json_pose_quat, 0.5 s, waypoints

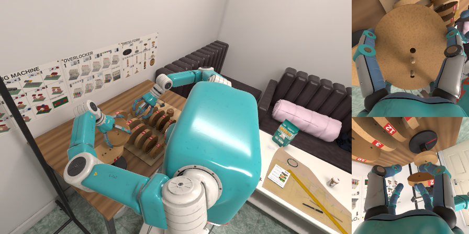R 388 -239 251, 42 53 -74, -2 82 57, 51, tips 0 -32 123, 32 0 123, 0 32 123, -32 0 123. L 437 -91 225, -32 -44 -84, 10 -90 43, 126, tips 0 81 118, 77 0 119, 0 -76 119, -78 0 119. Base. Camera 58 477 917, 13 -75 -65, -95 -28 13
{"right": {"position": [0.388, -0.239, 0.251], "rotation": [0.207, 0.058, 0.931, 0.295], "gripper": 0.051, "thumb": [0.000, -0.032, 0.123], "index": [0.032, 0.000, 0.123], "middle": [0.000, 0.032, 0.123], "ring": [-0.032, 0.000, 0.123]}, "left": {"position": [0.437, -0.091, 0.225], "rotation": [0.226, 0.959, 0.011, -0.170], "gripper": 0.126, "thumb": [0.000, 0.081, 0.118], "index": [0.077, 0.000, 0.119], "middle": [0.000, -0.076, 0.119], "ring": [-0.078, 0.000, 0.119]}, "base": [0.000, 0.000, 0.000]}

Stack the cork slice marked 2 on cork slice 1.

{"right": {"position": [0.407, -0.258, 0.224], "rotation": [0.144, 0.212, 0.944, 0.209], "thumb": [0.000, -0.032, 0.122], "index": [0.033, 0.000, 0.123], "ring": [-0.033, 0.000, 0.122]}, "left": {"position": [0.444, -0.071, 0.219], "rotation": [0.163, 0.966, -0.155, -0.125], "thumb": [0.000, 0.036, 0.125], "index": [0.020, 0.005, 0.122], "middle": [-0.002, -0.021, 0.122], "ring": [-0.014, 0.005, 0.120]}}
